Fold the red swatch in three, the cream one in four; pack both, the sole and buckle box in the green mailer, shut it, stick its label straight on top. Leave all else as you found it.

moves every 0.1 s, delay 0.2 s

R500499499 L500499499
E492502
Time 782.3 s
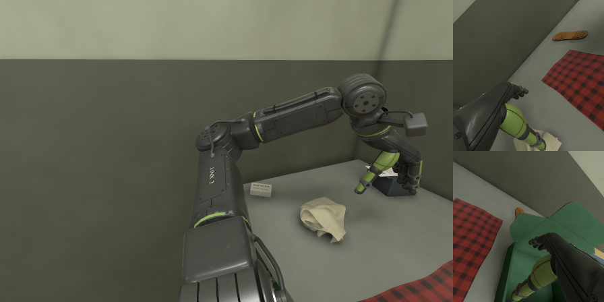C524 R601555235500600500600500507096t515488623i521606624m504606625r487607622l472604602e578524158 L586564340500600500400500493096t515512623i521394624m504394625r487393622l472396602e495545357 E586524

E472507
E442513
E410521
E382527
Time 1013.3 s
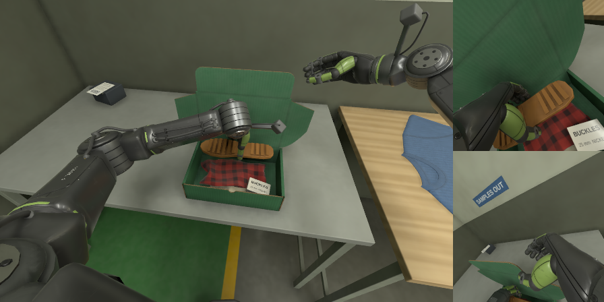C546 R555559376411544513515501599038t515520624i521574625m504573625r487574621l472576610e604559272 L512620362500600501485501401067t515492624i521411626m505409625r487408622l472415610e433582323 E521546

L501535498
L502533497
L501526497
L500518498
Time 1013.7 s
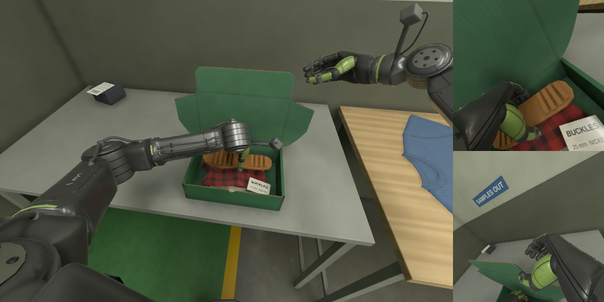C546 R555559376411544513515501599038t515520624i521574625m504573625r487574621l472576610e604559272 L513634362500600501485500401067t515492624i521411626m505409625r487408622l472415610e433588320 E521546

L500511499
L500507499
Lt503460491i499524498m500515498r500504500
hold
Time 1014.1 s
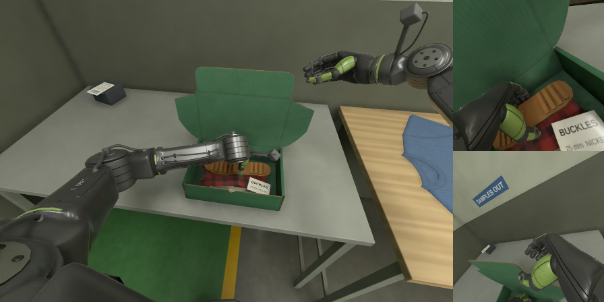C546 R555559376411544513515501599038t515520624i521574625m504573625r487574621l472576610e604559272 L513640362500600501485501401067t515492624i521411626m505409625r487408622l472415610e434591319 E521546

hold
hold
hold
L499498499
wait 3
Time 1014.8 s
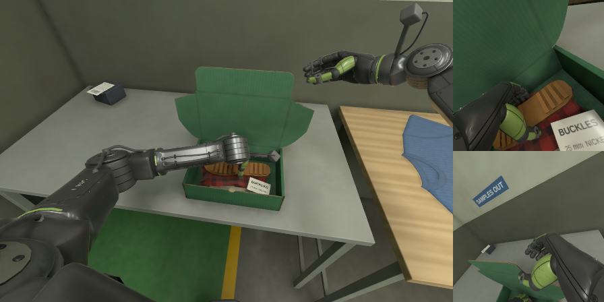C546 R555559376411544513515501599038t515520624i521574625m504573625r487574621l472576610e604559272 L513641362500600501485501401066t517491624i521411625m504410626r487408622l472415610e434591318 E521546

hold
L499499499t502462492i500523498m500514499
Lt500475497i500515500m500509499r501502500l500497499
Lt499496501i500503501m500501500r500499500l501495499
Lt499508500i500496500m500497500r500497500l500492498
Lt499508500i500495500m500496500
Lt499507499l500496498
L500497499500501500500
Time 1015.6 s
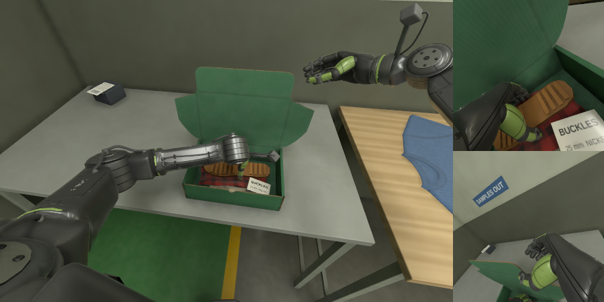C546 R555559376411544513515501599038t515520624i521574625m504573625r487574621l472576610e604559272 L513640362500600501485501401078t515499625i521407626m504406626r487406622l472407608e433591318 E521546

L500491499t500501500
L500482499t500499500l500501501
L500470499i500501500m500501500e500487507
L500463499l500501501e501483508
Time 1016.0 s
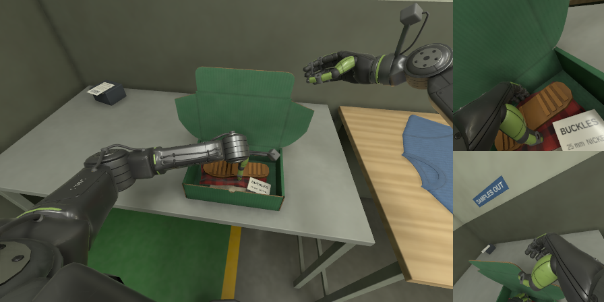C546 R555559376411544513515501599038t515520624i521574625m504573625r487574621l472576610e604559272 L513637362500600501484501401081t515501624i521406626m504405625r487405622l472405607e433590319 E521546

L500459499l500499500e502483508
L500462499e503485507
L500472498e504488506
L500482498
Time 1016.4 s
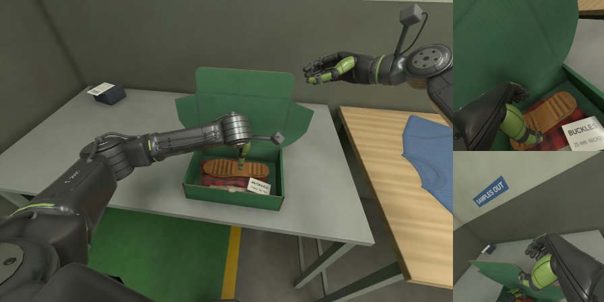C546 R555559376411544513515501599038t515520624i521574625m504573625r487574621l472576610e604559272 L513620362500600501484501401079t515500624i521406626m504406625r487405622l472406607e433583322 E521546

L500492499
hold
L500499499
hold
